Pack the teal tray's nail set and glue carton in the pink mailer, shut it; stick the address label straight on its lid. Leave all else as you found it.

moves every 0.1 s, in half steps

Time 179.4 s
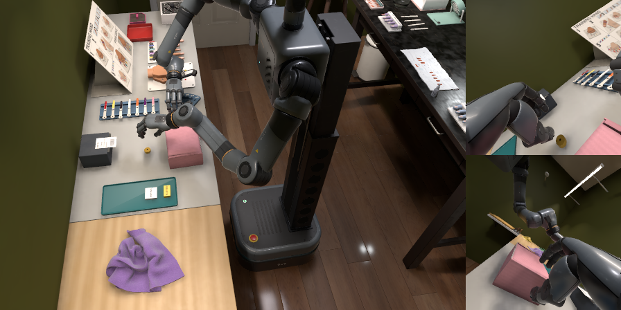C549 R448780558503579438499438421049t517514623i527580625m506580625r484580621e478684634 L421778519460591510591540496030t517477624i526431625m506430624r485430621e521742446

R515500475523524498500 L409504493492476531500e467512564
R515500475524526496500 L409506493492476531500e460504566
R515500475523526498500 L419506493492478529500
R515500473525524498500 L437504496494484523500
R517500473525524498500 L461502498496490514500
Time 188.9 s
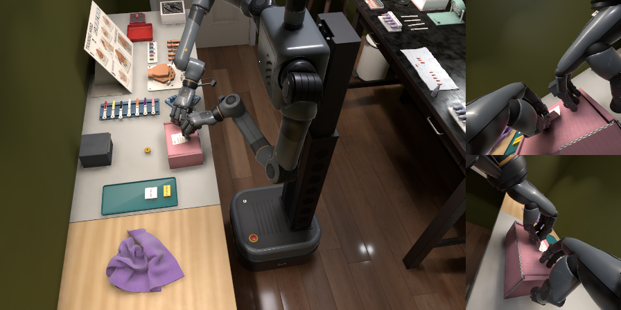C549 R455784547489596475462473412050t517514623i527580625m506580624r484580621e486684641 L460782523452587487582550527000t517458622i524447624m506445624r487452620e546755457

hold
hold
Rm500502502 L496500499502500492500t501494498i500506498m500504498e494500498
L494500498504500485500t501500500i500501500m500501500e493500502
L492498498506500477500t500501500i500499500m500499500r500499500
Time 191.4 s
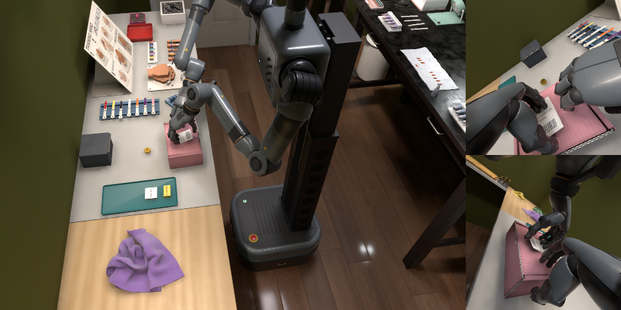C549 R455784547489596476462473412050t517514623i527580625m506581625r484580621e486685641 L456783523518598506594481529056t517495623i526423624m506421624r484419621e532754465

L504508501497500503500t500512499i503470497m500478500r499486500
Rm500501501 L502510499498500501500t500498501i502475496m500477498
L501512498499498502500t500491502i502484496m500483498
L501510498499498502500t500493501i500502501m500484499
L501510498t500497501i499511504
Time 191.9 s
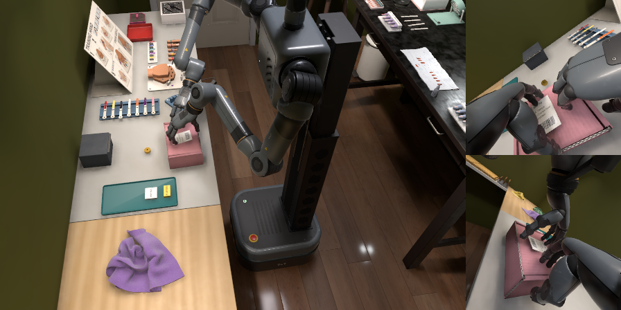C549 R455784547489596476462473412050t517514623i527580625m506581625r484580621e486685641 L457783524513599504594487530090t517502623i529394622m506398622r483406621e533754464

L502508499500500500500i499513504m500492501
Rm500500501 L515508500m500495501
L526510503m500498502
L534510503i500502500m500503502
L540510504i500501500m500508502
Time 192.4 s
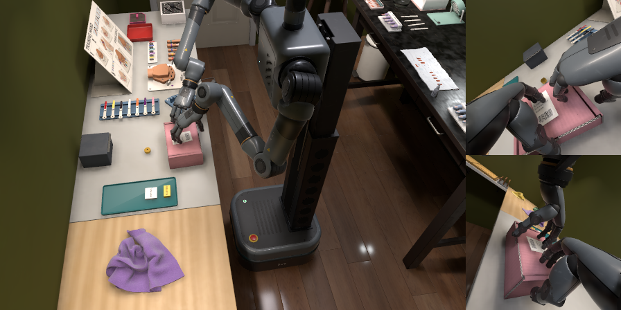C549 R455784547489596475462473412050t517514623i527580625m506580625r484580621e486685641 L462783525511599504595488530089t517502624i528405625m506389623r483406621e536755463

L542510507m500510503
L542510507m500513503
L542510507m500516502
L542510507m500518502
L538506506m500516501
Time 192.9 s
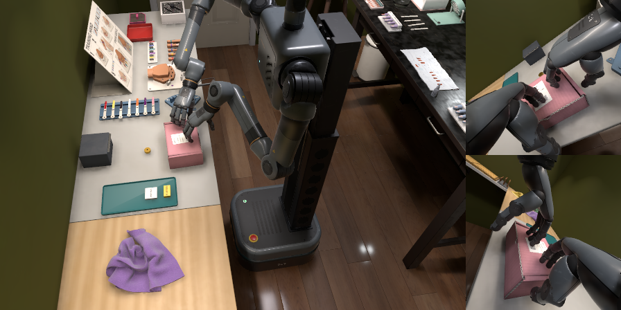C549 R455784547489596475462473412050t517514623i527580625m506580625r484580621e485684641 L473783527511599504595488530082t517502624i528405625m506403625r483406621e543756463

L532498504m500510500
Rm500502501 L520482503m500504500e502500501
L508470502m500497500
L502480501m500494500
hold
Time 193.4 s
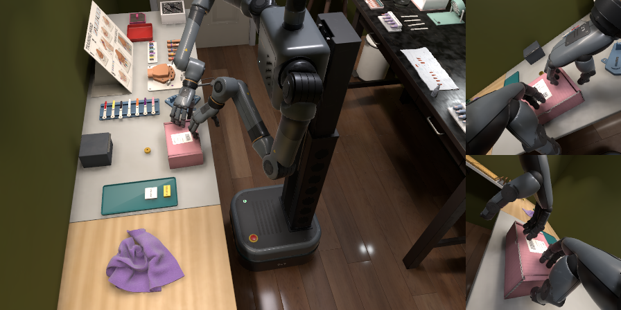C549 R455784547489596475462473412050t517514623i527580625m506580624r484580621e486684641 L478779528513599504595487530079t517502624i528405625m506408625r483406621e544756463

L499500498m500497499
hold
Lm500499500
hold
R499494502t500494500i501505500m500508501r499506500 L498488499
R497468503t500489501i501511500m500515501r499511500 L499466498
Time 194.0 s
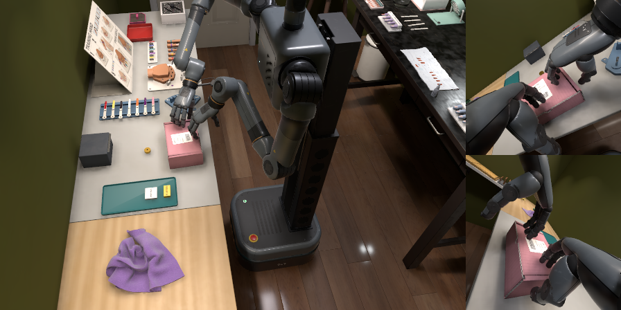C549 R455784547489596476462473411052t517513623i527581625m506582625r484581621e486684641 L478778528513599504594486530081t517502624i528405625m506405625r483406621e544756463

R488444513t500486500i501514499m500516499r499514500 L498448483
R478432536i501510500m500509499 L500442459
R469430554m500502499 L502442436
R462434567e522398485 L500450419e509492459
R459444572t500499500e526416488 L497456408e513488452
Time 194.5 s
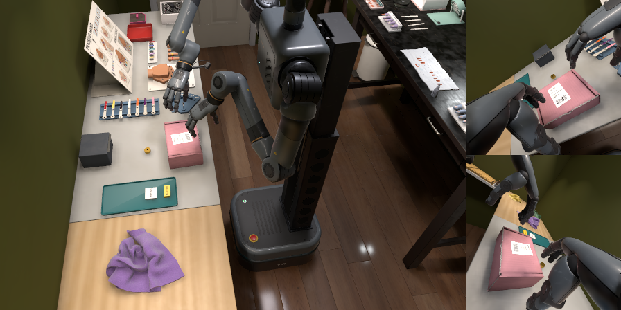C549 R449767557489596476462473412079t517499623i528595625m506596624r483595621e488659638 L477763515513599505594486530080t517502624i528405625m506405625r483406621e544755459

R465456563e523442491 L497458406e518488453
R474470545e521468499 L497462415e521488460
R488486522e512488503 L499470432e520494478
R496498507 L499480454e521504507
L500492477e512506516
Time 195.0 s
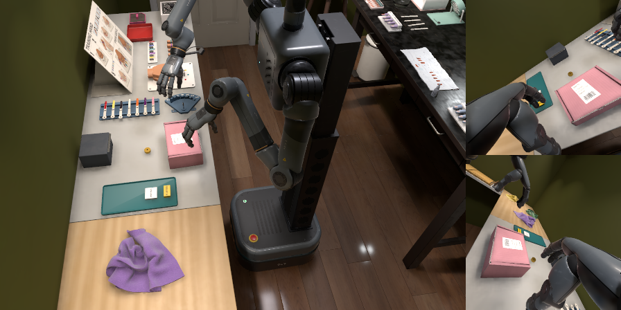C549 R443760567490597476462474411080t517499623i528595625m506595624r483595621e493652638 L477754495513599505595486529080t517502624i528405625m506405625r483406621e550754452

Le504500507
hold
hold
L500500500
hold
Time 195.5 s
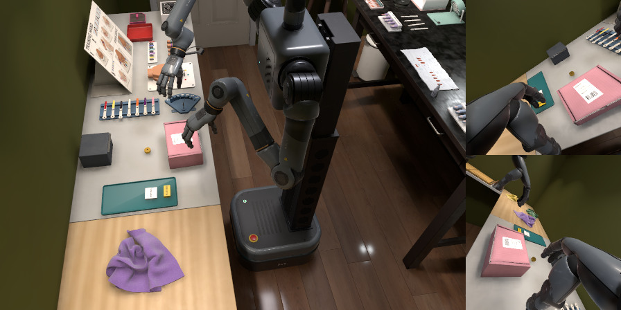C549 R443760567490597476462474411080t517499623i528595625m506595624r483595621e492651638 L477754495513599504595486530080t517502624i528405625m506405625r483406621e551754452

hold
hold
hold
hold
hold
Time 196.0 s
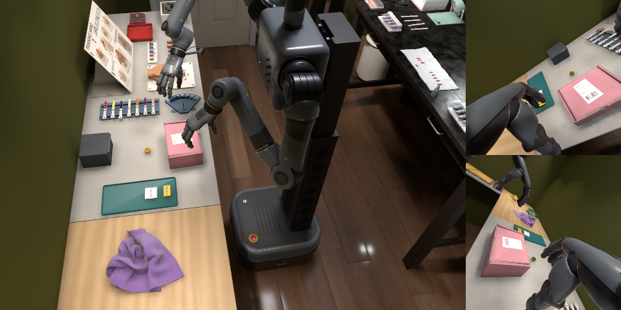C549 R443760567490597476462474411080t517499623i528595625m506595624r483595621e492651638 L477754495513599504595486530080t517502624i528405625m506405625r483406621e550754453

done
